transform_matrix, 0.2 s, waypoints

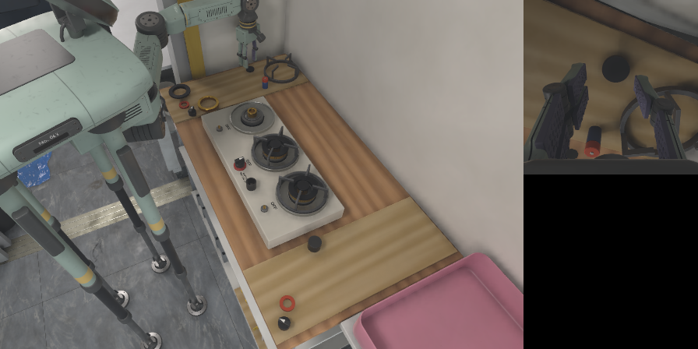R 809 183 870, -1 0 -100, 100 2 -1, 50. Base. Camera -59 -781 1763, 43 44 -79, 71 -70 -1
matrix: -0.017 1.000 -0.014 0.809 1.000 0.017 -0.002 0.183 -0.002 -0.014 -1.000 0.870; gripper: 0.050
base: 0.000 0.000 0.000

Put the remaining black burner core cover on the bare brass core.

matrix: -0.059 0.998 -0.007 0.813 0.998 0.059 0.003 0.187 0.004 -0.006 -1.000 0.865
